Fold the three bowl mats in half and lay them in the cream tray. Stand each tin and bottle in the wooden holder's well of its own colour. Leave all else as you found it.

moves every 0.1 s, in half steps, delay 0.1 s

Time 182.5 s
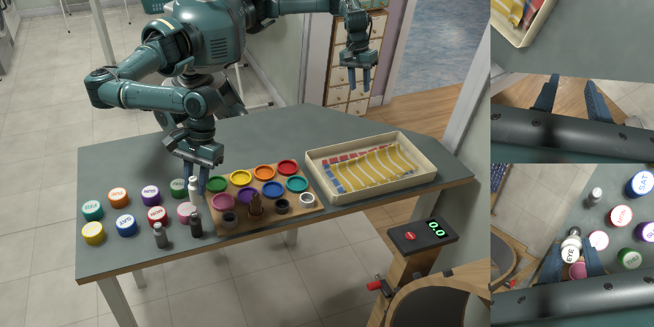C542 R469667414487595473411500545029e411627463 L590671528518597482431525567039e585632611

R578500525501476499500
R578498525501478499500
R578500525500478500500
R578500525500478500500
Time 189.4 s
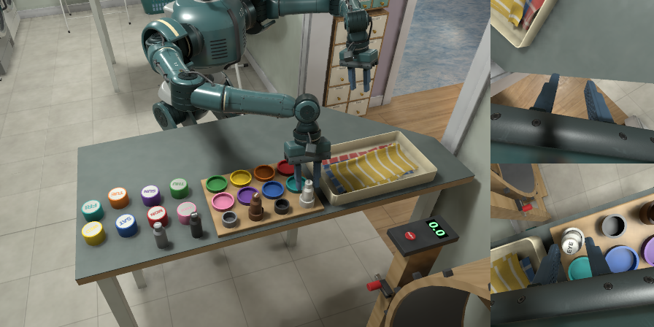C542 R536685435506596471402500481038e459629465 L590671528518597482431525567039e585632611

R455442504500504500500
R442460497500506500500
R436480492501508501503
R430490486501508501500
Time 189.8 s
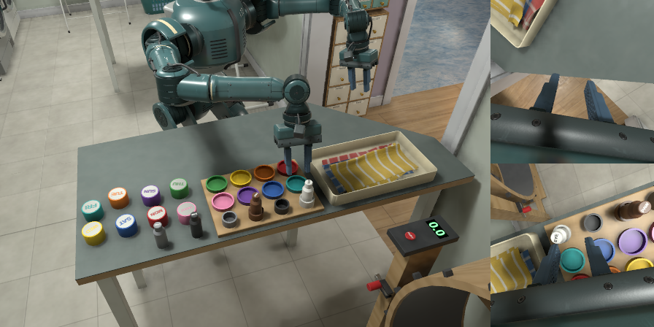C542 R526675435505596471401500484038e448625462 L590671528518597482431525567039e585632611

R423494482500510500500
R417494479500514500500
R415494479500514500500
R413496478500514500500
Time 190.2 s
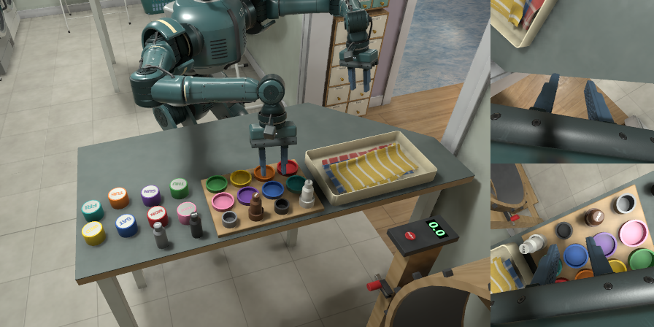C542 R509673431503596471400500493041e432626461 L590671528518597482431525567039e585632611

R412498477501514501503
R415498477501514501500
R417500477500514500500
R420502477500512500500
